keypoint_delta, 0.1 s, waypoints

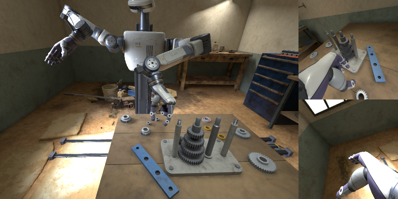R -473 120 704, -4 62 -78, -93 27 26, 96, tips 15 -12 123, 21 106 124, 4 106 125, -13 107 122, -28 104 102. L 51 296 436, -19 94 -29, -83 1 56, 25, tips 15 -19 124, 16 -74 126, 7 -43 74, -10 -41 66, -21 -39 60. Base. Camera 386, 1 43 90, 100 -3 0

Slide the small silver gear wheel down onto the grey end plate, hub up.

R500500500 L465506516489500525482501503t500501500m500500500l500500500 B500500500
